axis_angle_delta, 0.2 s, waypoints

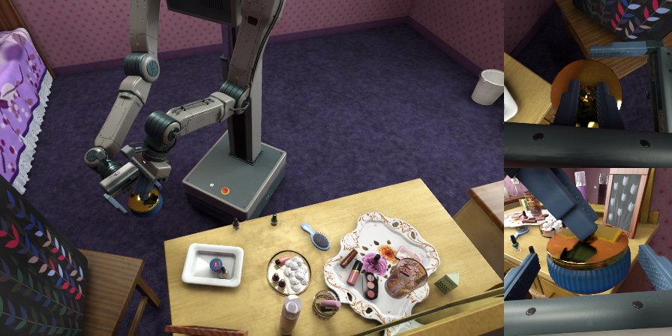R 695 140 910, 17 98 -10, 99 -17 0, 110. L 697 157 950, 56 -14 -82, -26 -97 -1, 18. Camera 972 683 1655, -55 -32 -77, -49 87 -1

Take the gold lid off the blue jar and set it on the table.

right position: 0.3 1.5 -0.1; rotation: -0.89 0.27 -0.36 0.2
left position: -0.1 0.1 0.1; rotation: -0.45 -0.55 0.71 0.1; gripper: 0.0
